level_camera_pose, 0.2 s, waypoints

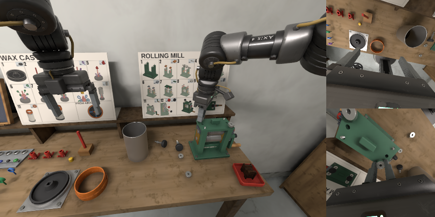R 168 312 439, 0 100 0, -56 0 -83, 21. L -268 205 322, 0 100 0, 100 0 10, 110. Base. Camera 498, 0 52 85, 100 0 0
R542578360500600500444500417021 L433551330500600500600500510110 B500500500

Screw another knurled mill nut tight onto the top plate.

R542578360500600500408500462012
